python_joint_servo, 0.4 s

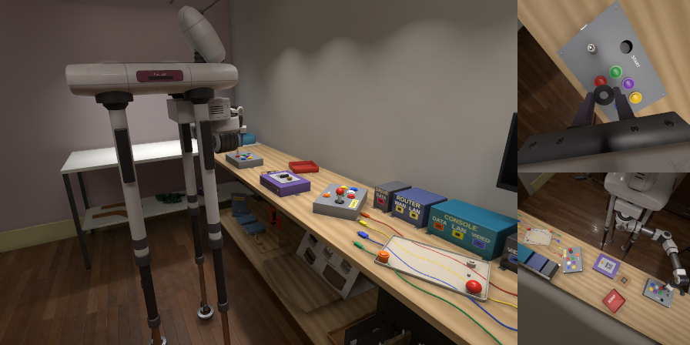R joints -100 89 80 78 98 95 -44, 534 558 131, 5 12 -99, 92 -39 0, 34. Torso joints 590. Base. Camera -167 -1138 525, 42 85 -31, 89 -45 -3
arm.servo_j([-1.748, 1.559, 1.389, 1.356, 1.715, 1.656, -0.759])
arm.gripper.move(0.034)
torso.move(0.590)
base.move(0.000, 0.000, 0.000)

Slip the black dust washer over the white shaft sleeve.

arm.servo_j([-1.749, 1.560, 1.389, 1.360, 1.715, 1.656, -0.762])
arm.gripper.move(0.027)
base.move(0.001, 0.039, 0.001)
